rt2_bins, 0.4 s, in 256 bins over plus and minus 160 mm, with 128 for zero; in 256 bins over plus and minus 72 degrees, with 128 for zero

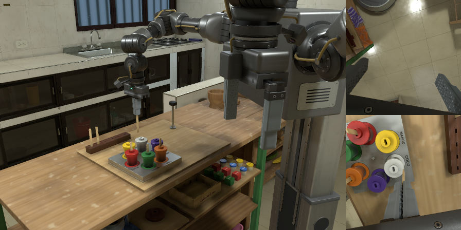R 412 -453 212, 3 1 -100, 51 -86 1, 2. L 381 423 490, 0 0 -100, 0 100 0, 110. Base. Camera 618 836 677, -26 -90 -35, -96 27 0

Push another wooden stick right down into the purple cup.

0 83 165 123 128 128 128 255 128 128 128 128 128 128 0 128 128 128
